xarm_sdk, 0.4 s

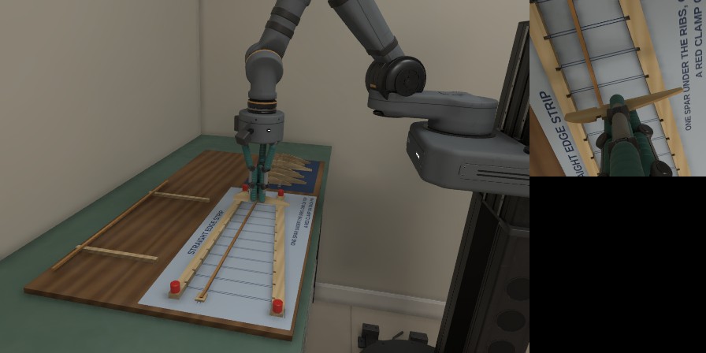R 500 122 876, 0 -1 -100, -87 -50 0, 8. Base. Camera 331 941 1224, 18 -92 -34, -98 -20 4
arm.set_servo_cartesian([499.6, 122.4, 875.9, -179.9, -0.4, -60.0])
arm.set_gripper_position(50)
base.move(0.0, 0.0, 0.0)

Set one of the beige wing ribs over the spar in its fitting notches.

arm.set_servo_cartesian([499.4, 219.7, 875.5, -179.6, -0.2, -59.9])
arm.set_gripper_position(43)
